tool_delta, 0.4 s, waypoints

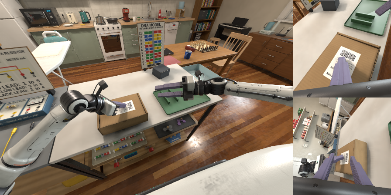R 64 345 380, -93 30 20, 33 94 12, 50. L -130 423 353, 38 73 56, 83 0 -56, 0. Base. Head -17 46. Camera 519, 0 71 70, 100 0 0

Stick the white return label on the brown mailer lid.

R502495487501500500500 L516509498500499500501 B500500500 E500499
